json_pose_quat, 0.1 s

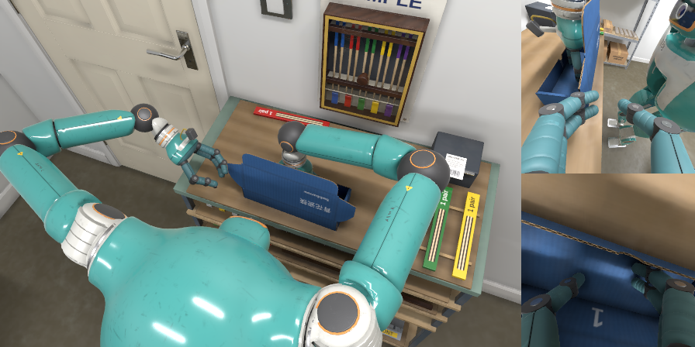R 408 -12 878, -3 -2 -100, 34 -94 0, 66, tips 0 -42 146, 12 41 147, -12 41 147. L 324 171 982, -14 -84 -53, -98 5 17, 27, tips 0 23 145, 12 -21 146, -12 -21 146. Base. Camera -128 -234 1855, 48 29 -83, 39 -92 -9
{"right": {"position": [0.408, -0.012, 0.878], "rotation": [0.005, 0.985, 0.173, -0.018], "gripper": 0.066, "thumb": [0.000, -0.042, 0.146], "index": [0.012, 0.041, 0.147], "middle": [-0.012, 0.041, 0.147]}, "left": {"position": [0.324, 0.171, 0.982], "rotation": [0.401, 0.632, -0.603, 0.276], "gripper": 0.027, "thumb": [0.000, 0.023, 0.145], "index": [0.012, -0.021, 0.146], "middle": [-0.012, -0.021, 0.146]}, "base": [0.000, 0.000, 0.000]}

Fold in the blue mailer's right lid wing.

{"right": {"position": [0.407, -0.013, 0.870], "rotation": [-0.005, 0.984, 0.174, -0.027], "gripper": 0.067, "index": [0.012, 0.043, 0.148]}, "left": {"position": [0.340, 0.152, 0.978], "rotation": [0.402, 0.632, -0.603, 0.276], "middle": [-0.012, -0.022, 0.146]}}
